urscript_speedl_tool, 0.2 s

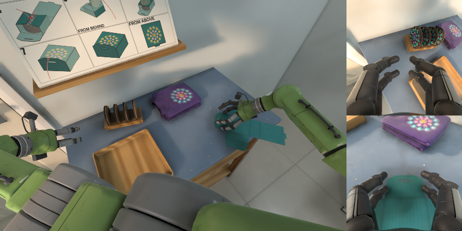R 211 573 456, -67 71 23, 32 0 95, 71, tips 18 -44 146, 18 44 147, -18 48 146, -18 -46 147. L -373 483 311, 23 71 66, 96 -26 -5, 21, tips 18 18 147, 18 -18 146, -18 -18 146, -18 18 147. Base. Camera 1399, -2 77 63, 100 2 0

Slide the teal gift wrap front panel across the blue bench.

speedl(in_tool([0.014, -0.072, 0.014, -0.03, -0.02, 0.01]), a=5) # right
rq_move(107) # right
set_thumb([0.000, -0.010, 0.000]) # right
set_index([0.000, 0.011, 0.000]) # right
set_middle([0.000, -0.008, -0.001]) # right
set_ring([0.000, -0.007, 0.001]) # right
speedl(in_tool([0.000, 0.000, 0.000, 0.00, 0.00, 0.00]), a=5) # left
rq_move(213) # left
set_thumb([0.000, 0.000, 0.000]) # left
set_index([0.000, 0.000, 0.000]) # left
set_middle([0.000, 0.000, 0.000]) # left
set_ring([0.000, 0.000, 0.000]) # left
set_base([0.000, 0.000, 0.00])
